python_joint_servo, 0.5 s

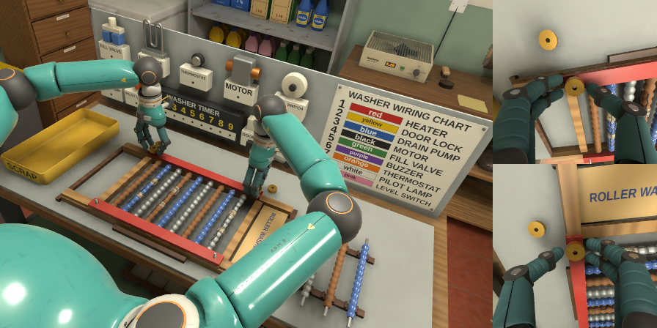R joints 115 56 -72 80 -83 96 52, 589 -169 70, -1 0 -100, -100 5 1, 31, tips 0 -25 145, 12 24 146, -12 24 147. L joints 116 56 -74 80 -82 94 -52, 588 157 70, 0 0 -100, -22 -97 0, 32, tips 0 25 145, 12 -24 146, -12 -24 147. Torso joints 385. Base. Camera -75 -358 710, 73 25 -64, 41 -91 11
right.servo_j([1.998, 0.986, -1.255, 1.391, -1.452, 1.677, 0.908])
right.gripper.move(0.031)
right.move_thumb(0.000, -0.025, 0.145)
right.move_index(0.012, 0.024, 0.146)
right.move_middle(-0.012, 0.024, 0.147)
left.servo_j([2.030, 0.977, -1.298, 1.403, -1.428, 1.640, -0.910])
left.gripper.move(0.032)
left.move_thumb(0.000, 0.025, 0.145)
left.move_index(0.012, -0.024, 0.146)
left.move_middle(-0.012, -0.024, 0.147)
torso.move(0.385)
base.move(0.000, 0.000, 0.000)

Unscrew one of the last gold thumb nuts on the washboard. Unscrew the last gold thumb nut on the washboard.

right.servo_j([2.022, 0.998, -1.308, 1.398, -1.424, 1.642, 2.104])
right.gripper.move(0.030)
right.move_thumb(0.000, -0.023, 0.145)
right.move_index(0.012, 0.022, 0.146)
right.move_middle(-0.012, 0.022, 0.147)
left.servo_j([1.990, 0.971, -1.238, 1.406, -1.464, 1.668, -2.106])
left.gripper.move(0.030)
left.move_thumb(0.000, 0.023, 0.145)
left.move_index(0.012, -0.023, 0.146)
left.move_middle(-0.012, -0.022, 0.147)
torso.move(0.386)
